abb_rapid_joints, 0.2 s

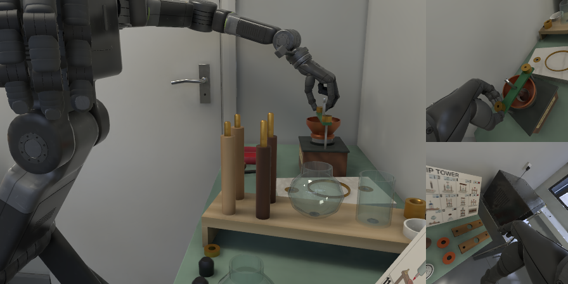R joints 117 102 -96 131 -119 105 -101, 289 -500 349, 0 0 -100, 50 -87 0, 96, tips 15 -12 123, 21 106 124, 4 106 125, -13 107 122, -28 104 102. L joints 90 56 -107 78 92 -33 -1, 587 342 185, 5 1 -100, -92 39 -4, 16, tips 15 -32 123, 23 -63 125, 6 -62 125, -10 -40 59, -21 -40 54. Torso joints 370. Base. Camera 440 -759 377, -15 95 -26, 99 15 -3
T_ROB_R: MoveAbsJ [116.5,102.3,-96.2,131.4,-119.3,105.0,-100.6], vmax, fine, tool0;
T_ROB_R: g_MoveTo 96.0;
T_ROB_R: Set_thumb [15.0,-12.0,123.1];
T_ROB_R: Set_index [21.1,105.6,124.2];
T_ROB_R: Set_middle [4.0,106.3,125.3];
T_ROB_R: Set_ring [-12.5,106.7,121.6];
T_ROB_R: Set_little [-28.1,104.4,102.2];
T_ROB_L: MoveAbsJ [90.0,56.1,-107.2,78.5,92.1,-33.5,-0.8], vmax, fine, tool0;
T_ROB_L: g_MoveTo 15.7;
T_ROB_L: Set_thumb [14.6,-31.7,123.4];
T_ROB_L: Set_index [23.1,-62.9,124.5];
T_ROB_L: Set_middle [6.3,-61.8,124.6];
T_ROB_L: Set_ring [-9.5,-39.9,59.2];
T_ROB_L: Set_little [-21.0,-39.7,53.8];
Set_torso [369.9];
Set_base [0.0,0.0,0.0];

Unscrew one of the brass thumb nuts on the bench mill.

T_ROB_R: MoveAbsJ [116.2,102.6,-96.6,131.6,-119.7,104.5,-100.4], vmax, fine, tool0;
T_ROB_L: MoveAbsJ [94.2,54.9,-114.0,84.3,69.3,-35.2,36.3], vmax, fine, tool0;
T_ROB_L: g_MoveTo 1.2;
T_ROB_L: Set_thumb [17.3,-55.3,114.4];
T_ROB_L: Set_index [21.1,-49.9,120.5];
T_ROB_L: Set_middle [5.7,-48.9,118.6];
T_ROB_L: Set_ring [-9.5,-40.9,57.1];
T_ROB_L: Set_little [-20.9,-40.5,52.5];
Set_torso [373.1];
Set_base [-0.1,0.0,0.0];
